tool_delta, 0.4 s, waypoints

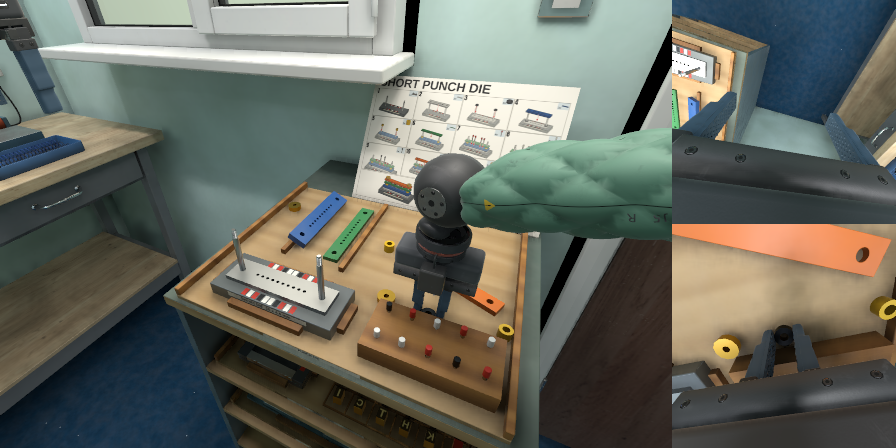R 132 407 355, 0 100 0, 90 0 -45, 23. L -430 106 473, 0 100 0, -93 0 37, 110. Base. Camera 431, -2 56 83, 100 3 0

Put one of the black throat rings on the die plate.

R497494452500501469490 L500500500 B500500500
